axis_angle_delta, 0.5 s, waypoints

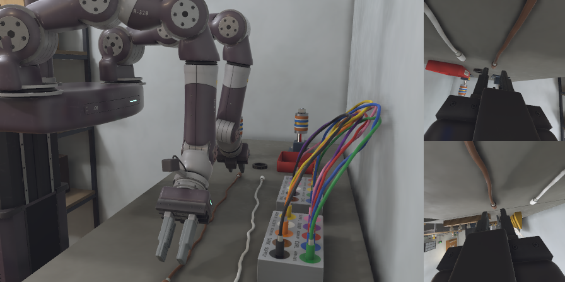R 377 -234 927, 1 -75 -66, 100 1 0, 27. L 362 367 926, -2 74 -67, -100 -3 0, 27. Base. Camera 612 -810 1257, -27 94 -20, 96 27 0

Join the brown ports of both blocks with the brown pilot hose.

right position: -0.1 -3.3 -2.9; rotation: -0.65 -0.15 0.75 0.8
left position: 0.0 3.1 -3.0; rotation: 0.13 -0.36 -0.92 0.8
base: 0.0 0.0 0.0
